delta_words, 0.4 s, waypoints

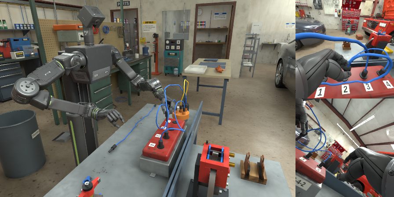R -145 430 816, 69 62 -37, 55 -79 -29, 21, tips 12 16 105, 12 62 105, 6 37 62, -8 34 56, -18 33 50. L 99 432 940, -13 73 -67, -98 -1 18, 10, tips 13 -26 104, 20 -49 105, 5 -49 104, -8 -36 47, -18 -35 43. Base. Camera 647, -1 35 94, 100 2 0

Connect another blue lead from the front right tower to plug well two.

R right 0 close 1t500500500i500500500m500500500r500501500l500500500 L right 20 down 16 near 12 ccw 4 close 10t502484494i498510496m500504498r500500500l501501501 B500500500
